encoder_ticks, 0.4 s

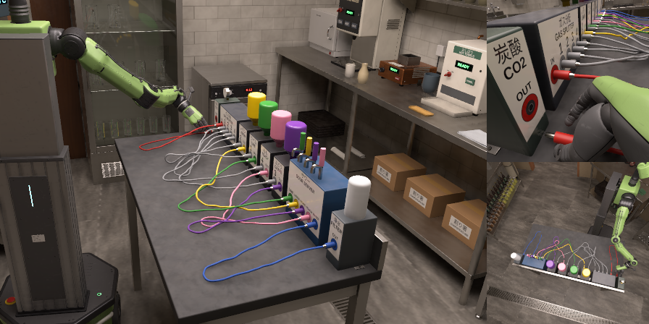R joints 7 48 61 -95 162, 303 -694 26, 14 -60 -79, -97 -23 0, 17, tips 15 24 124, 15 70 125, 7 43 74, -10 40 66. Torso joints 778. Base. Camera -1800 -502 845, 89 -16 -42, -16 -99 4
2131,2592,2746,971,3890,17,15,24,124,15,70,125,7,43,74,-10,40,66,778,0,0,2048

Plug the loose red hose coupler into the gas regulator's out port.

2135,2583,2720,1006,3893,17,15,24,124,15,70,125,6,43,74,-10,40,66,778,0,0,2048
